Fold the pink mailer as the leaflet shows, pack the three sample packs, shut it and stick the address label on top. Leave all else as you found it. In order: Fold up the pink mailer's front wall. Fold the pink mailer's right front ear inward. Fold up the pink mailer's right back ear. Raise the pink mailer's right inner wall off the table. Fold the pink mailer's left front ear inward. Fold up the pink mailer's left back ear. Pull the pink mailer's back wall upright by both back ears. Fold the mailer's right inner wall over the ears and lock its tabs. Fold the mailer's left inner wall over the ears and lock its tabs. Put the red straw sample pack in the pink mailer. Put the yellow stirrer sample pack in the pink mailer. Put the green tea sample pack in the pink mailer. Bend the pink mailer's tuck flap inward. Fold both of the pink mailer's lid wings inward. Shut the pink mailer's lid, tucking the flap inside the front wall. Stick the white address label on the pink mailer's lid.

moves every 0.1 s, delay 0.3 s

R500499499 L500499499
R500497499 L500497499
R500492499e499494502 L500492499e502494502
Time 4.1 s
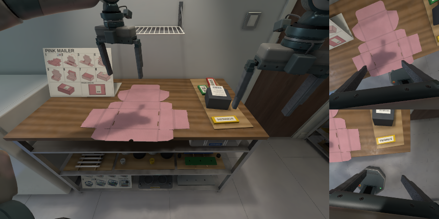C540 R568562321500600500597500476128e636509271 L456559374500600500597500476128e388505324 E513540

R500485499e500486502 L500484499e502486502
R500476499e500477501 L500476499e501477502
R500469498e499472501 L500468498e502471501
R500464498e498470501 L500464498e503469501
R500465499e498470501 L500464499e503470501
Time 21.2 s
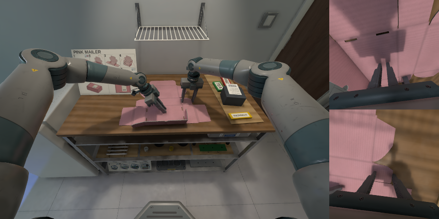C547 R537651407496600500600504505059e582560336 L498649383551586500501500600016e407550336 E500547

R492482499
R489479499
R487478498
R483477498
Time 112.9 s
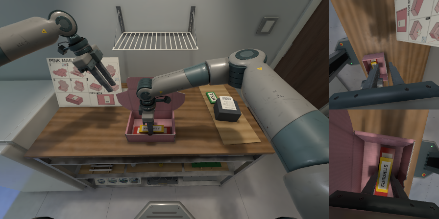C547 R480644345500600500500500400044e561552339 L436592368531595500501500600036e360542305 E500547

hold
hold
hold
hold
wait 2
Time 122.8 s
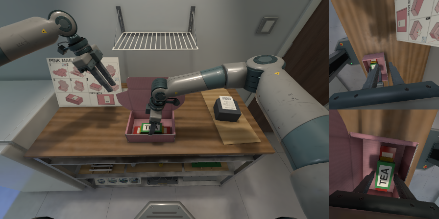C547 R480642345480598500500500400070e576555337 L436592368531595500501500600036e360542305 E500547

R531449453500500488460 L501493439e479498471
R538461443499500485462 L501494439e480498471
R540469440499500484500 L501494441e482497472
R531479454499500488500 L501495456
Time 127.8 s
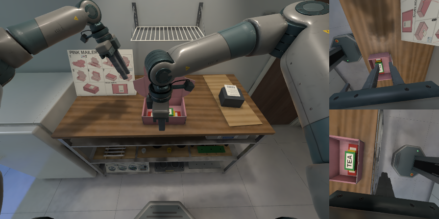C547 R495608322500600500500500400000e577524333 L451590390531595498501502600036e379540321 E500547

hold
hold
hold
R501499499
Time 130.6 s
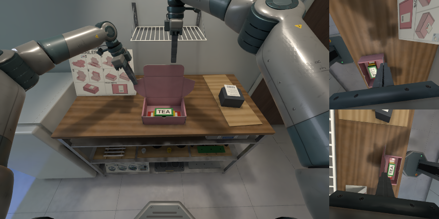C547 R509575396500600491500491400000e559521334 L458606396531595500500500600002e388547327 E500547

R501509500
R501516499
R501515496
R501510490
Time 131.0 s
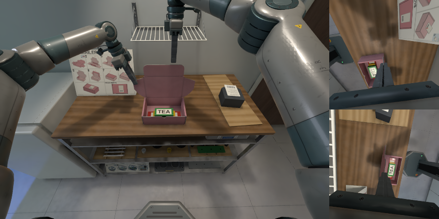C547 R509575397500600491500491400000e559521334 L458606396531595500500500600002e388547327 E500547

R500506484
R500508478
R500511474
R500516472502499500500
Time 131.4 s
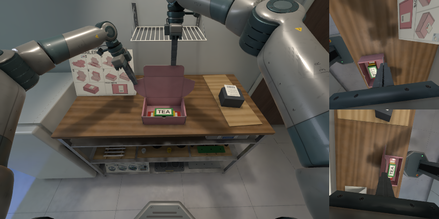C547 R509578396500600491500491400000e561523335 L458606396531595500500500600002e388547327 E500547

R501522472508500500500
R501527473515500500500e545499493
R501532476521500500500e546499491
R500536480523500500500e540500491
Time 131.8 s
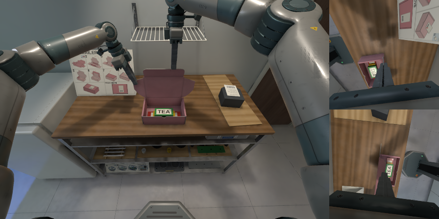C547 R509580389500600493500493400000e568522334 L458606397531595500500500600002e388547327 E500547

R499536485524500501500
R499536490523499501500
R499534496521499501500
R506525497518499501500
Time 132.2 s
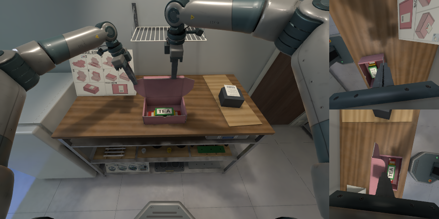C547 R509589382501599515500515401000e582521332 L458606397531595500500500600002e388547327 E500547

R525506491512500501500
R547485485504500502536
R565471487493499508500
R571467497483497513500
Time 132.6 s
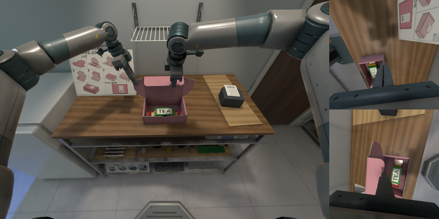C547 R509599381500593537500537407000e589523330 L458606396531595500500500600002e388547327 E500547

R568473515476496518500
R558482531474495519500
R540496543476496518500
R524506550480497515500
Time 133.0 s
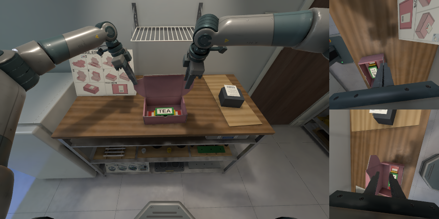C547 R527592378492595531499531405036e607523322 L458606397531595500500500600002e388547327 E500547

R512511545485498512500e469522523
R505509530e473515519
hold
hold
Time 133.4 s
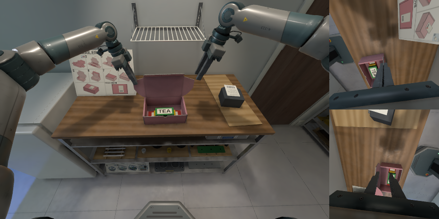C547 R540590389475597508499508400036e613531320 L458606396531595500500500600002e387547327 E500547

hold
hold
hold
hold
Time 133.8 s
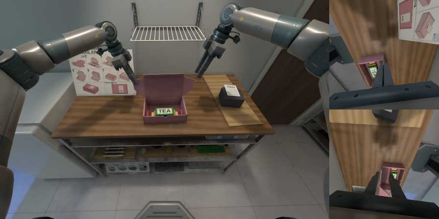C547 R541592397469595500500499400036e608534324 L458606396531595500500500600002e387547327 E500547

hold
R499499500
hold
hold
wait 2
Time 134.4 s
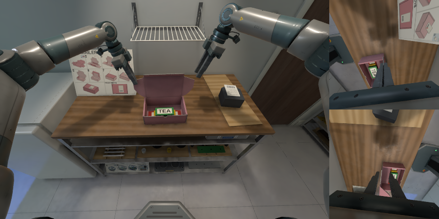C547 R541592397469595500500500400036e608534324 L458606396531595500500500600002e387547327 E500547

R494516505500497500500
R489531510500495500500
R486540510500495500500
R488536506
R491525501
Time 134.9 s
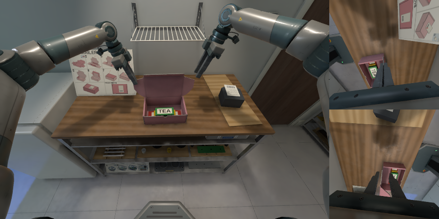C547 R540594398469595500501500400036e607535325 L458606396531595500500500600002e387547327 E500547

R495514499500500500464
hold
hold
hold
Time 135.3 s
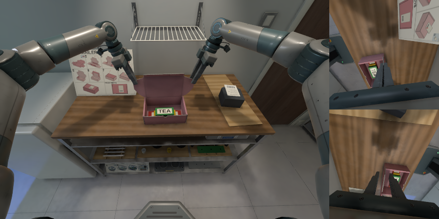C547 R537605400469595498505500400035e603541328 L458606396531595500500500600002e388547327 E500547

R500501498501502500500 L501500498500498500500
R499500493501515500500 L503499493500483500500e491486494
R498500487501530500500 L505499487501466500500e482468487
R496500482500542500500e526481484 L508500482501452500500e481459484
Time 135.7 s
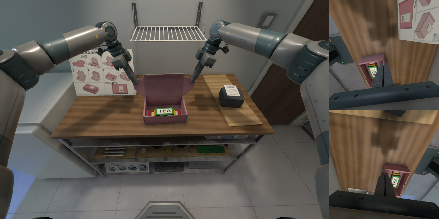C547 R536606400469595498505499400002e602542328 L458606396531595500500500600002e387547327 E500547

R493500478500549500500e522476484 L510500479500447500500e486462486
R490501478500551501500e514472487 L513500479500447499500
R487501479501552501500e507475491 L515500481501448499500
R485501480501551501500e498476496 L516501482502450499500
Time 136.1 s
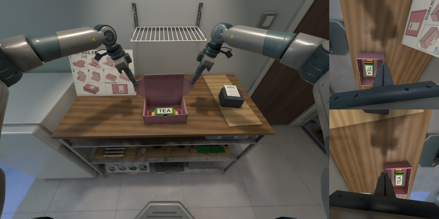C547 R536606397470595508475500403002e608540325 L459606393529595511466499594002e383540324 E500547

R484502481502550502500e489477501 L518501484503450499500
R483502482503549502500e482478505 L519501485503451498500
R481503484504549503500e475483509 L520502487504451497500e530492515
R480503485505549503500e473500515 L521503488505451497500e534498518
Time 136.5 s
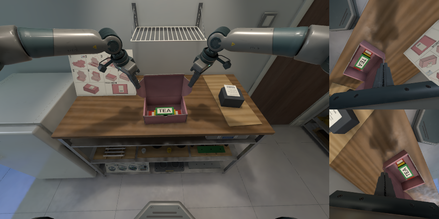C547 R533606391479595524428501431002e613531321 L462606388518595526421498562002e381530321 E500547

R481505486507547504500e475518518 L520504489508453496500e537501519
R486509483514536505500e486526514 L516508485515464496500
R492514479521523506500 L511513480523477497500
R497520475529510505500 L505519475530490499500
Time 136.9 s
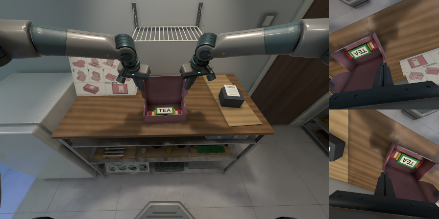C547 R527607387493593537403502477002e607525323 L468607384503593537401498513002e389525324 E500547

R500525472533503503500 L502524473534497501500
R501529473536500502500e499551508 L501527474536501502500
R501530476536499502500e488551511 L501529476537502502500
R500523481528499502500e485541510 L502522481528502501500
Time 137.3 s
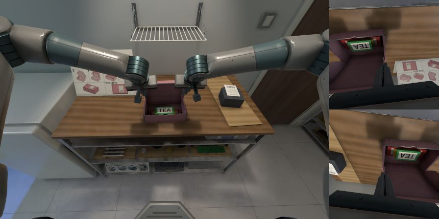C547 R525611381500581559400498501002e605532326 L471611378494581559401501488002e396527328 E500547

L502513487517501500500
hold
hold
hold
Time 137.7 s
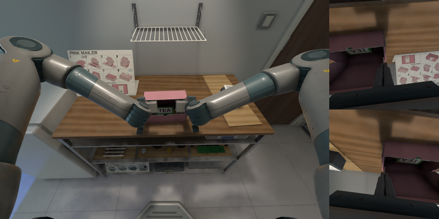C547 R525620374498555584400497499002e604547328 L471620372494555583400502491002e403541333 E500547

hold
L500500499501500499514
hold
L500499499
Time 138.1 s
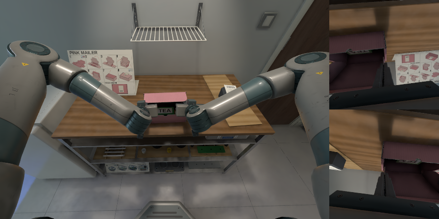C547 R525621374497552586400496499002e602550329 L472620371494552585400503491002e405544334 E500547

L500499499500500500500
L500498498
L500495488500501501500
L500491475500502501500e503495501
L488491475496507504500
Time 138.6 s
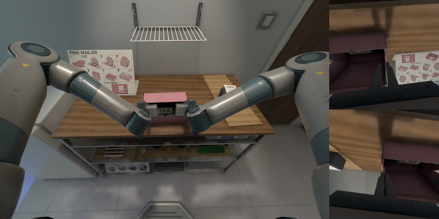C547 R525621373497552585400496499002e602550329 L472620371494551586400504491016e405545334 E500547

L472493484491514507500
L464494504486522510500e421465460
L467493520482528512500e412468450
L477490533479532513500e426463450
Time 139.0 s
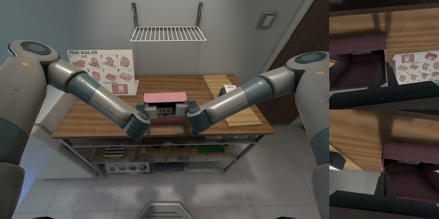C547 R525621373497552585400496499002e602550329 L471619366496552585400502494016e404544334 E500547

L486487540478534513500e454453459
R501500499 L493485540480533511500e484446472
L498485537482530510500e506445485
L501486534484527509484e523449495
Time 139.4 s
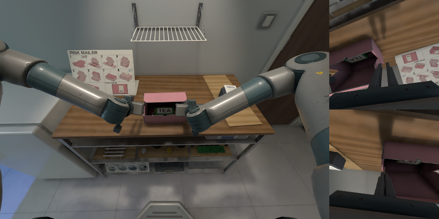C547 R525621374497552585400497499002e603550329 L462618370508566574402490519016e382533322 E500547

L506488531485524508500e533460505
L512490528486523508500e532481512
L518492525487522508500e527507520
L526496522485525510500e529528529
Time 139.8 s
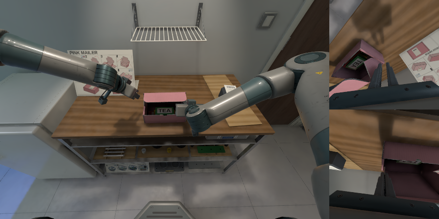C547 R525621373497552585400497499002e602550329 L459615380519581556414486549016e379517315 E500547

L534500519482529512500
L541502516479533513500
L546504513478535513500
L548506508478535513500
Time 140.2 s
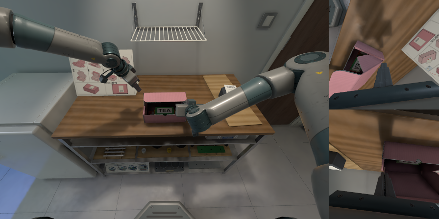C547 R525621373498552585400497499002e602550329 L462612390522590538430487570000e388514319 E500547

L548509503478534513500
L549514497481531511500
R500499499 L551519491484526510500
L542520487489519507500
